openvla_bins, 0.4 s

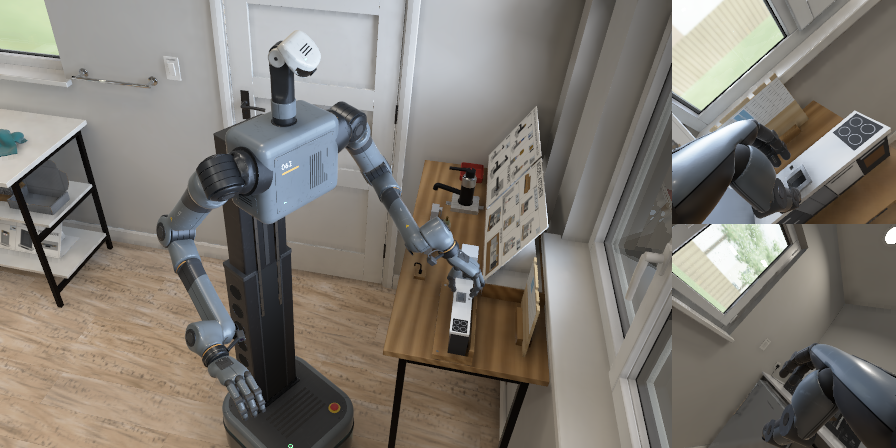R -196 427 1359, 41 91 -3, 42 -21 -88, 63, tips 17 7 124, 27 86 125, 6 86 125, -16 86 121. L 393 203 1795, 1 80 60, -96 -16 23, 39, tips 17 -19 123, 26 -74 124, 6 -74 124, -13 -41 65. Base. Camera 2240, 2 -80 -61

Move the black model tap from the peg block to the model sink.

128 128 128 128 128 128 167 128 128 128 128 128 128 128 128 128 128 128 128 121 83 120 142 144 161 80 128 125 128 128 131 128 128 131 128 128 129 129 128 128 128
